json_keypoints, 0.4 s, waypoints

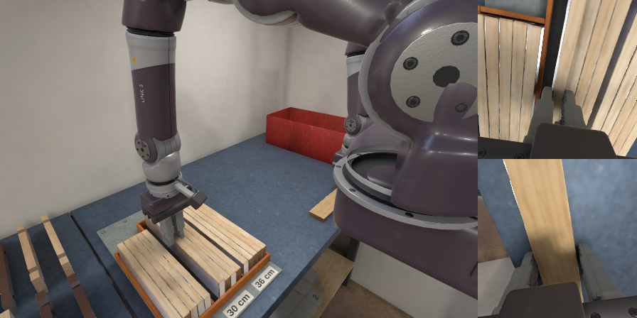R 259 -261 13, 1 -1 -100, 100 -3 1, 53. L 430 262 65, 1 0 -100, 0 -100 0, 14. Base. Camera 31 448 456, 64 -63 -44, -71 -71 -2
{"right": {"points": [257.6, -260.0, 133.4, 222.3, -259.8, 13.0, 295.3, -261.8, 13.8]}, "left": {"points": [428.7, 262.7, 185.4, 430.4, 245.2, 65.4, 430.3, 279.7, 65.3]}, "base": [0.0, 0.0, 0.000]}

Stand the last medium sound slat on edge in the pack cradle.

{"right": {"points": [257.4, -259.8, 136.7, 230.5, -259.8, 16.4, 286.8, -261.3, 17.0]}, "left": {"points": [428.5, 263.0, 185.5, 430.3, 238.4, 65.6, 430.3, 286.7, 65.4]}, "base": [-0.4, 0.0, 0.000]}
